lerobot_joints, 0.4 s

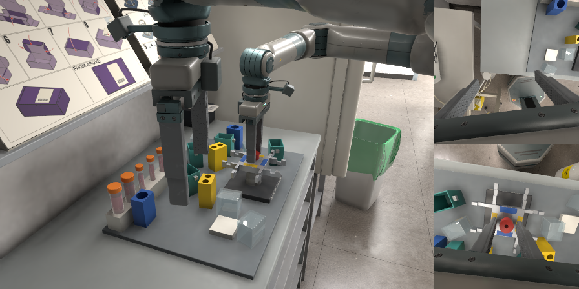R joints 87 47 -89 111 -93 89 79, 568 -238 1021, 0 0 -100, 25 97 0, 45. L joints 122 33 -112 90 -64 87 -129, 635 204 1230, 0 0 -100, 0 -100 0, 128. Torso joints 790. Base. Camera 523 620 1484, 15 -88 -45, -99 -16 -2
{"right_j1.pos": 86.9, "right_j2.pos": 46.5, "right_j3.pos": -89.3, "right_j4.pos": 111.0, "right_j5.pos": -92.6, "right_j6.pos": 89.1, "right_j7.pos": 78.7, "right_grip.pos": 35, "left_j1.pos": 121.9, "left_j2.pos": 33.1, "left_j3.pos": -111.7, "left_j4.pos": 90.0, "left_j5.pos": -63.8, "left_j6.pos": 87.3, "left_j7.pos": -128.8, "left_grip.pos": 100, "t1.pos": 789.6, "forward.pos": 0.0, "left.pos": 0.0, "turn_left.pos": 0.0}

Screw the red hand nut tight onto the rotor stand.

{"right_j1.pos": 88.4, "right_j2.pos": 46.5, "right_j3.pos": -90.6, "right_j4.pos": 111.0, "right_j5.pos": -91.7, "right_j6.pos": 88.7, "right_j7.pos": 21.4, "right_grip.pos": 35, "left_j1.pos": 122.2, "left_j2.pos": 33.0, "left_j3.pos": -111.6, "left_j4.pos": 89.6, "left_j5.pos": -63.5, "left_j6.pos": 87.8, "left_j7.pos": -129.0, "left_grip.pos": 100, "t1.pos": 784.9, "forward.pos": 0.1, "left.pos": 0.0, "turn_left.pos": 0.0}
